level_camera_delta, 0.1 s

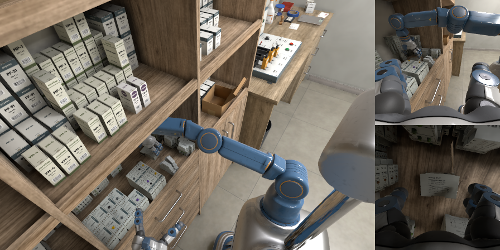R -240 873 659, 1 98 20, 88 8 -46, 101, tips 0 -62 116, 15 61 118, -15 61 118. L -132 744 248, 25 7 96, 97 4 -26, 115, tips 0 72 116, 15 -71 117, -15 -71 117. Camera 948, -4 74 67, 100 5 0

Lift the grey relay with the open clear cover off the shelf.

R498524501500500500501t500499499i500501500m500501500 L500500500500500500500
